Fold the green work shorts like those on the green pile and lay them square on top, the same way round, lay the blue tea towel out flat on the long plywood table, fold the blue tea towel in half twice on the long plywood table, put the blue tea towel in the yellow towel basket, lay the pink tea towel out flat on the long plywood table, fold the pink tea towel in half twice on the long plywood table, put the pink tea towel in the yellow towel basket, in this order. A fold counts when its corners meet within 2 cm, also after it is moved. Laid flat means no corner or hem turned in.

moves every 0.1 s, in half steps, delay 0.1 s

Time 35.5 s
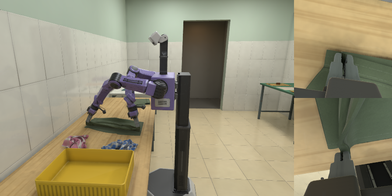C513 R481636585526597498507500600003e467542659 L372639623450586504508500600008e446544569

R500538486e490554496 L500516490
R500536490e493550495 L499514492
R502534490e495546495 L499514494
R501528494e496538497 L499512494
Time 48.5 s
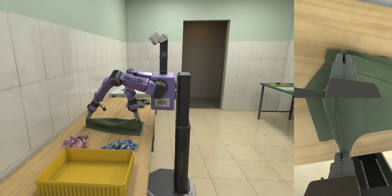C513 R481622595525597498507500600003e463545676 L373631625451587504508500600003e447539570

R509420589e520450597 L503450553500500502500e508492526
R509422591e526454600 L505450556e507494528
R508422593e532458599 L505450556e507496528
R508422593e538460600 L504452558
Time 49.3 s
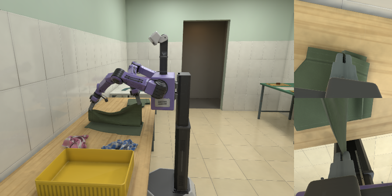C513 R483598622526597497507501600003e472531706 L374616642450587503508500600003e450537579

R508428595e569478593 L504458560
R509434591e571482583 L504460558
R509440581e565488572 L503466551
R507454564 L503474539
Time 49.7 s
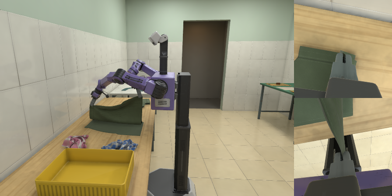C513 R484587637526597497508501600003e482527721 L375610651450587503508500600003e452539586

R505468543 L502482527
R502482525 L501490516
hold
hold
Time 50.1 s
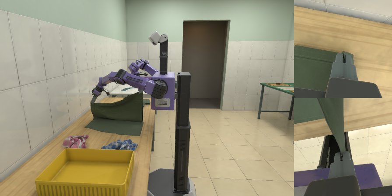C513 R485582645526597497507501600003e489526729 L375606657450587503508500600003e453540590

hold
hold
hold
hold
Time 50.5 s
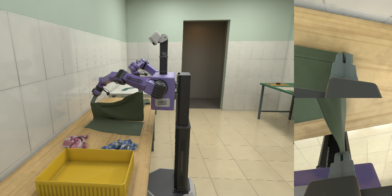C513 R485581646526597498507500600003e490526729 L375606657450587504508500600003e454541591

hold
hold
hold
hold
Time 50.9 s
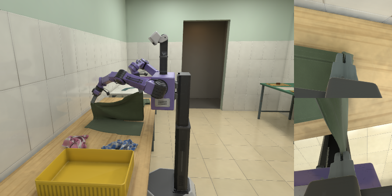C513 R485581646526596498507500600003e490526729 L375606657450587504508500600003e454541591

hold
hold
hold
hold
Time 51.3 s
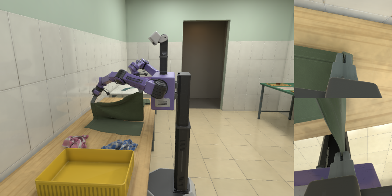C513 R485581646526597498507500600003e490526729 L375606657450587504508500600003e454541591

hold
hold
hold
hold
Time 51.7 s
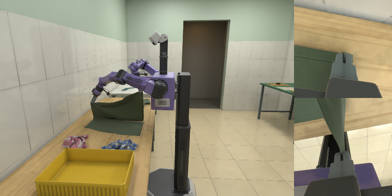C513 R485581646526596498507500600003e490526729 L375606657450587504508500600003e454541591

hold
hold
hold
hold
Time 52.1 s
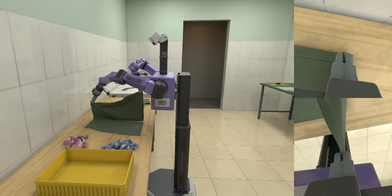C513 R485581646526597498507500600003e490526729 L375606657450587504508500600003e454541591

hold
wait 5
R501502496 L499500496
R500508490 L499504494
R500518478 L498508486
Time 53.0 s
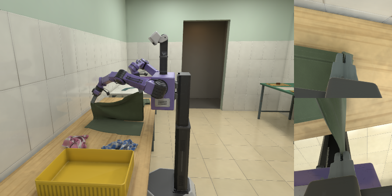C513 R485581646526597498507500600003e489526728 L375606657450587504508500600003e453540590

R498528465 L499512480
R497540449500502500500e457508456 L499518471
R497550437e445514444 L498524465502498500500
R496560426e438518433 L497528459
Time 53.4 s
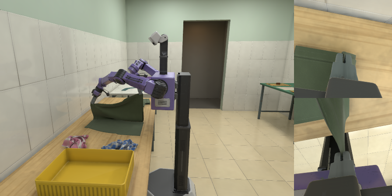C513 R485586640526596498507500600003e483527722 L375608654450586504508500600003e452539587

R497566420e438522424 L498532455
R496570418e441526419 L498534453
R496572416e443530415 L498536453
R496572418e450530414 L498536453
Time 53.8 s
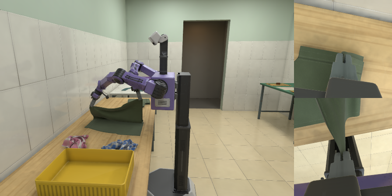C513 R484595630526596498508500600003e476529713 L375613648450586504507500600003e451538583

R496574418e454534413 L496536453
R496574418e459540410 L498538453
R496574418e464542413 L498538453
R494576418e468546411 L498540455
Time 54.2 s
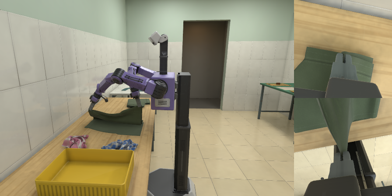C513 R483607616527596499508499600003e467536696 L374619640450586504507499600003e449537577

R493576420e474548412 L498542453
R493576420e480548413 L498542455
R495576422e486550416 L498544455
R495576424e490556415 L497544457
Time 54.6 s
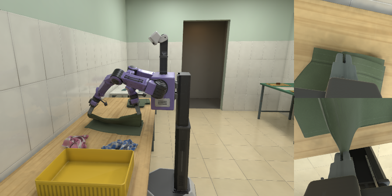C513 R482619603527596498508499600003e463543683 L374625633450586504507500600003e448538573

R494576426500500502500e495554424 L497546457
R494574430e499556425 L497546459
R495572434 L499546461
R496568442 L498544465
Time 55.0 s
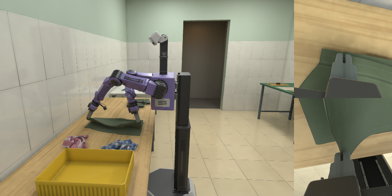C513 R481629593526596499508499600003e462549673 L373632627450586504507500600003e447540571

R497562447 L497542469
R495554457 L498538473
R496544465 L499532480
R498532475e506526475 L499524484
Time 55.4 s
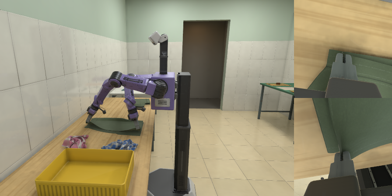C513 R481639585526596499508499600003e464556664 L373638622450586504507499600003e447542570

R499520484e505522485 L500516490
R500512490
hold
R500502498
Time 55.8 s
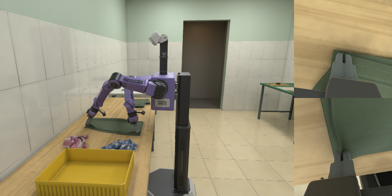C513 R480644581526597499508499600003e465560660 L373642620450586504507499600003e446544569

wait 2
R500502498 L500502498
R501506494498500500504 L501506496500502500504
R502508490 L499506494
R502508490498500500508 L499506492498502500508
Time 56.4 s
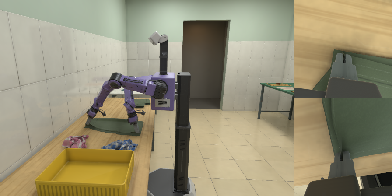C513 R480644581526597498508500600004e465561660 L373642620450586504507500600004e446544569

R502504490 L499504492
R499502492500500500508 L499502492498500500507
R499500494 L499500494
R499500494500500500508 L499498494500500500508
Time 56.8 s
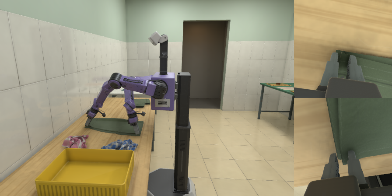C513 R481645579526597497508500600020e465561659 L373643618450587504508500600019e446544568

R499500494 L499498494
R499498492500500500505 L500498490500500500506
R500492486 L499494484
R500486478500500500505 L498486475500500500504e498490473
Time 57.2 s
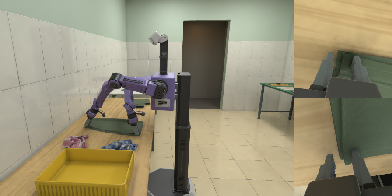C513 R480645578526597498508500600033e466561657 L372643617450587504508500600033e446543567

R498478475e507504485 L499478471500500498500
R498472477500500502503e503512492 L501470472501500496503
R498466486e500506500 L503468480499500492500
R498462498e496492510 L508464491498500486503
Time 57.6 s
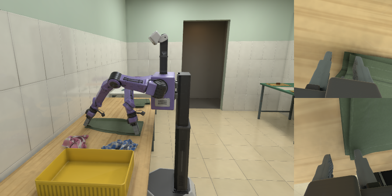C513 R480642575526597498508500600041e466562656 L372639613451587504508500600040e446541562

R496454510500500500500e493480517 L511460498499500482500
R495450519500500500505 L514456502499500480500
R493444531 L515452507499500480500
R492442537 L519450509497502479503
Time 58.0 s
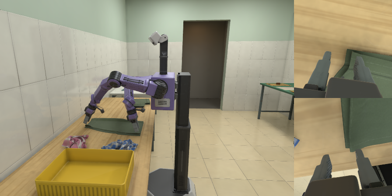C513 R480636575525597497508501600046e465560658 L374634612458591503508500600043e446540560

R493446539 L518454513499502482500
R494456535e492474537 L516462513499500484500
R498470524 L509476508500500490500
L505486505
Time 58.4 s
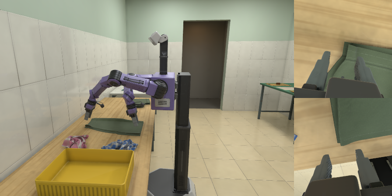C513 R478627582525597497508501600046e463553665 L376626614468595503508500600046e447538559

hold
hold
hold
R499498506500498500500 L500500500
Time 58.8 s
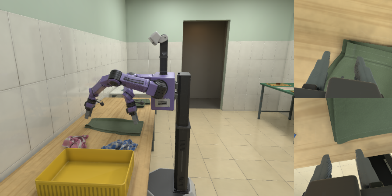C513 R478625583525597497508501600046e463553666 L377625614470595503508500600046e447538559

R497498516500496500500 L500500500500504500500
R497494532500494502500 L502502500498506500500
R496492548499490504500 L504502501498510498500
R492490570499486506500e492490561 L506502503498516498500
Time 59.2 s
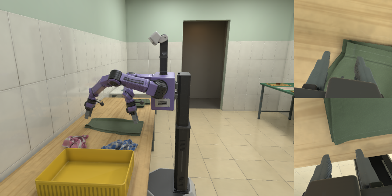C513 R478625585525597498506501600046e463552667 L377625614470595503510500599046e447538559

R489488587499482506503e492490580 L508502503499520496500
R483484609499476508500e496486605 L509502506499526496500
R479484624499472508500e502486616 L511504506499530494500
R473482635498470510500e512484632 L511506504499532494500
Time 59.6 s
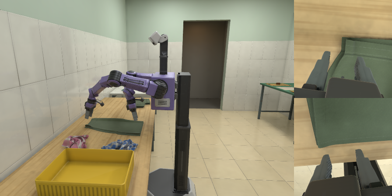C513 R476623599521598499496502600046e462550679 L378626615472596505521501598046e447539557

R470484639498468510500e520490631 L513504504497534491500
R466486638498466512500e530496635 L513504504497536493500
R463488634498466512500 L513504504497536493500
R458490625498466512500 L513506504499536494500
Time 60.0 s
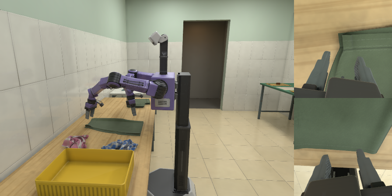C513 R471621620516599500479503598049e464549699 L380626616477597509539501592046e446541555

R454490616498466512500e548508610 L513506504499536492500
R450492605498466512500 L513504504499536492500
R445494594498466512500 L513506504497536491500
R441496581498466510500 L513504504497536493500
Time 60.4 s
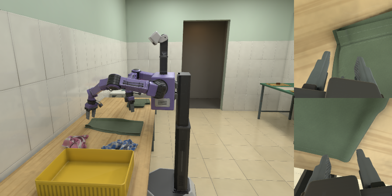C513 R463619639508600500459503591049e473550721 L382627616484598512558499582046e446544553

R438498568498466512500e537518555 L515506505497536493497
R434498552498466512500e526522537 L515504505497536493500
R431500537498466510500e516526525 L515504505497538491500
R429502524497464506500 L514504502497538491500
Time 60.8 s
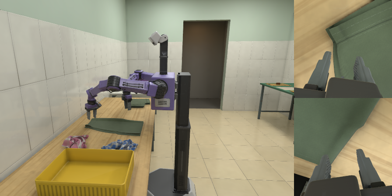C513 R454619648503600500445502583049e478552727 L384628617489599513571498571043e445546553

R426504516496462501500 L516506503499540492500e496524497
R423506511494458499500 L516506503499540492500
R421510509492458497500 L514504502499540492500
R417512508493458495500 L516506503497540491500
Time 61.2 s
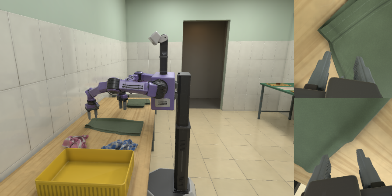C513 R443619651503600498429503570049e478556727 L387629617496599514584495554043e445549553

R413516509493458495500e480532474 L516504503497540493500e498510510
R409520509493458495500e477536468 L515506505497540493500e496520511
R405522508492456497500e474538461 L516504503497540493500e496518510
R401526507492456497500e474538453 L514506502497540491500
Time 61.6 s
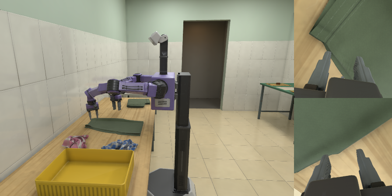C513 R429622652507600495415508552049e475561724 L389630618503599513594493535043e445551554

R400526505492456497500 L516506503497540491500
R400530505492458497500 L516506503497540491500
R400530503492460497500 L516504503497538491500
R406528502492464497500 L514504502497534493500
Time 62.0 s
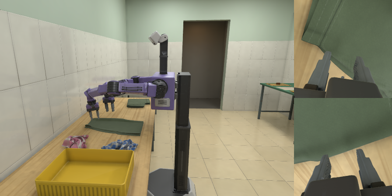C513 R414626653511599493406513531049e470566715 L391631618510599510598489514043e444554556

R417526500494468497500e470524414 L512504500499530494500
R431522500496474497500 L510502500499524496500
R445518499496478499500 L508502499499520496497
R460514499 L506500501498516498500
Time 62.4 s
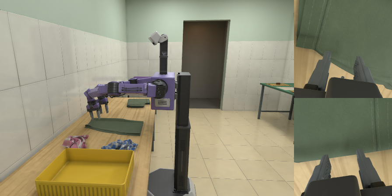C513 R401630653515599492402516514049e465569702 L393631618514599507599486498043e444556559

R474508500498490502500
R484504499
L502500500
hold
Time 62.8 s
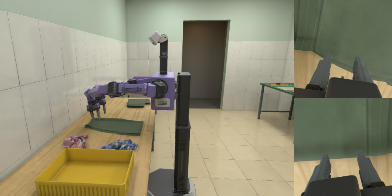C513 R397631653515598492402516508049e464570694 L394631619516599505599485493040e444556560

hold
hold
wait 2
B504500500
B516500500
